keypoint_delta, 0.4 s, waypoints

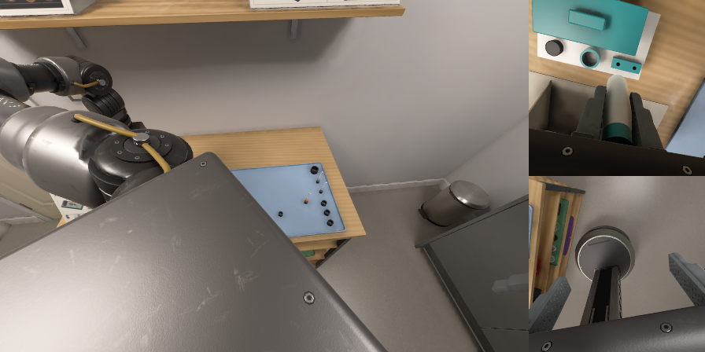R 409 341 -12, 0 100 0, 62 0 -78, 110. L -459 526 493, 0 100 0, 99 0 14, 25. Base. Head 52 54. Camera 753, 0 81 59, 100 0 0

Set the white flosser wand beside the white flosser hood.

R500500500 L450506490490501497510501501 B501500500 E499500
